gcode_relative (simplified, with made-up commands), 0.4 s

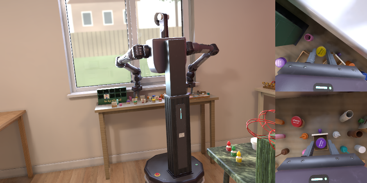R 408 -427 40, 25 -3 -97, -14 -99 0, 46. L 570 125 46, 24 9 -97, 35 -94 0, 34. Base. Camera -1496 730 481, 94 -28 -17, -30 -95 -7

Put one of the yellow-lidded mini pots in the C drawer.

T2 G91 G1 X-21.1 Y16.0 Z47.7 A0.0 B-0.1 C-9.3 S29.1
